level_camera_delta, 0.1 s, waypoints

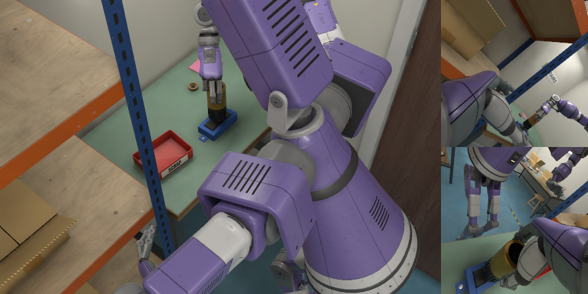R -43 1015 1060, -1 100 0, 2 0 -100, 66, tips 15 6 125, 24 87 126, 6 87 125, -10 40 66. L -126 939 517, 47 3 88, 88 8 -47, 96, tips 15 12 123, 21 -106 124, 4 -106 125, -13 -107 122. Base. Camera 1170, -2 77 64, 100 3 0

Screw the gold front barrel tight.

R501500500501399500500t500501500i500499500m500499500r500500499 L500500500500500500500 B500500500
